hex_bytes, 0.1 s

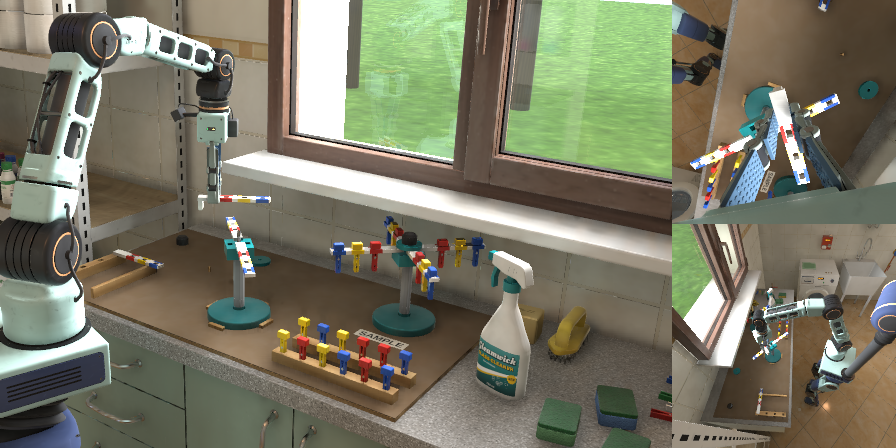R -249 521 1672, -1 100 0, -3 0 100, 19. Base. Camera 1695, 1 33 94, 100 -4 0

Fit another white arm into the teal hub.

70175E7DC7FA808786FFC800800800
